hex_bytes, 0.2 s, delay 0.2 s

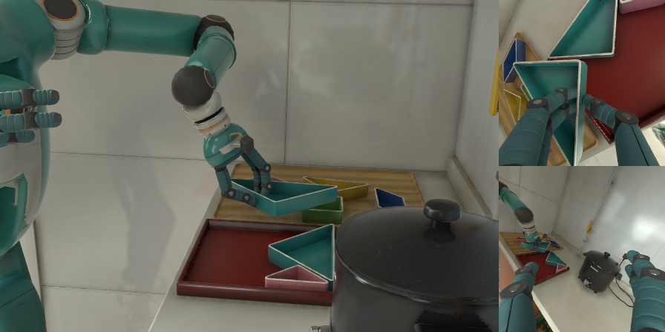R -235 182 672, 87 7 48, 46 -42 -78, 126, tips 0 -75 146, 12 74 147, -12 74 147. L 16 429 1085, 47 88 5, -72 41 -56, 0, tips 0 8 144, 12 -10 146, -12 -7 146. Base. Camera 521, 0 32 95, 100 -1 0

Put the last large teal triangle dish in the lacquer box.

80080080080080080000080080080080080080080080080081E878809800800800FFF800800800800800800800800800800800800
